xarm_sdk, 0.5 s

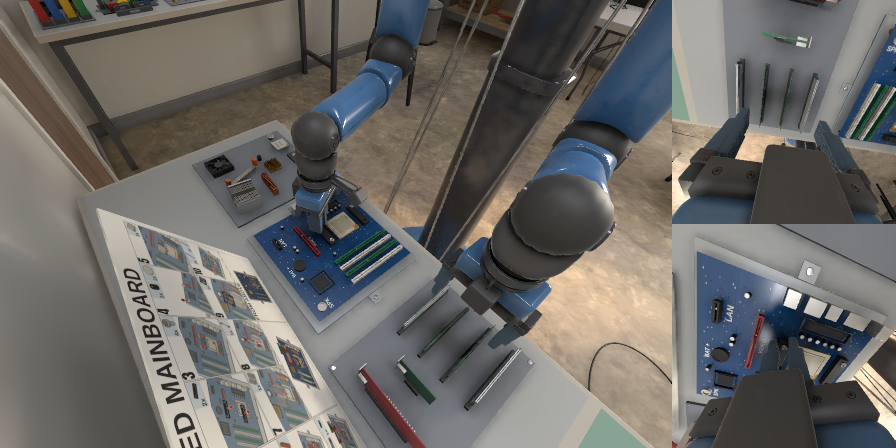R 439 -67 38, 0 0 -100, -86 -51 0, 15. L 399 262 126, 0 0 -100, 0 -100 0, 94. Base. Camera 675 271 556, -40 -47 -78, -78 62 3
right.set_servo_cartesian([439.0, -67.3, 38.4, -179.8, 0.1, -59.3])
right.set_gripper_position(137)
left.set_servo_cartesian([399.0, 261.7, 126.2, -180.0, 0.0, 0.0])
left.set_gripper_position(850)
base.move(0.0, 0.0, 0.0)

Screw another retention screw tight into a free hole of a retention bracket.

right.set_servo_cartesian([438.7, -67.5, 37.9, -179.8, 0.1, 4.0])
left.set_servo_cartesian([399.1, 261.7, 126.1, -180.0, 0.0, 0.0])
base.move(-0.1, 0.0, 0.0)
